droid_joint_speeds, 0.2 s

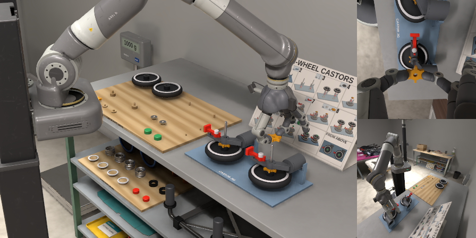R joints 18 41 -15 83 -2 65 -75, 635 -283 167, 6 3 -100, 94 35 6, 27, tips 0 -29 158, 30 117 164, 0 21 160, -30 110 167. Torso joints 776. Base. Camera -78 -1482 907, 29 85 -44, 95 -32 0

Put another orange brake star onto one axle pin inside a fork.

[0.03, 0.06, 0.01, -0.04, 0.02, -0.03, -0.01, 0.92, 0.000, 0.000, 0.000, 0.000, 0.000, 0.000, 0.000, 0.000, 0.000, 0.000, 0.000, 0.000, 0.000, 0.000, 0.000, 0.00]
